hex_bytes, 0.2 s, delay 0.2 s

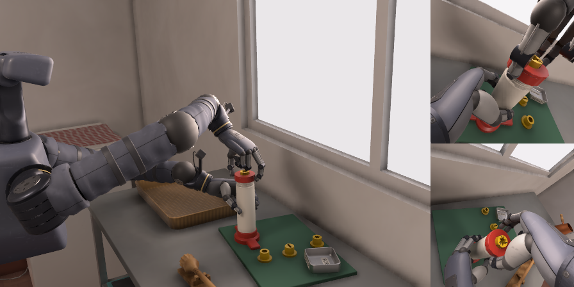R 61 505 1334, 1 100 0, 87 0 -49, 66, tips 15 6 124, 24 87 126, 6 87 126, -10 40 66, -21 39 60. L 64 609 1334, 50 50 -71, -82 0 -58, 44, tips 16 -14 124, 24 -72 125, 7 -75 125, -10 -43 56, -22 -42 51. Base. Camera 725, -1 29 96, 100 5 0

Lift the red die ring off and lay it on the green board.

7F38007FB7FD7FAA7350A800800800800800800800800800800800800800800800800800800800800800B23800800800800800800800800800800800800800800800800800800
